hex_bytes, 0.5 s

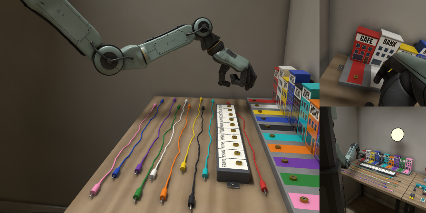R 290 247 1101, 12 97 23, 90 -1 -44, 32, tips 22 22 131, 20 94 140, 8 53 90, -13 49 80. Base. Camera 330, 0 28 96, 100 1 0

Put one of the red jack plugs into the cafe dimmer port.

7E57DA87089388F65FE1C8048707FF8217707D8800800800800800800800800800
